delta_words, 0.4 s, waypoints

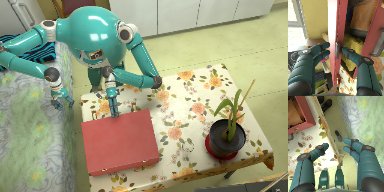R -500 1112 667, -1 98 -22, -100 1 8, 37, tips 0 -28 146, 12 26 147, -12 26 147. L -211 1102 607, 16 49 -86, -9 87 48, 30, tips 0 25 146, 12 -23 147, -12 -23 147. Base. Camera 1290, -4 84 55, 100 5 0

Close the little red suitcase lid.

R right 0 open 1t500500500i500500500m500500500 L left 1 down 19 away 7 tipaway 0 close 2t500498500i500499500m500499500 B500500500
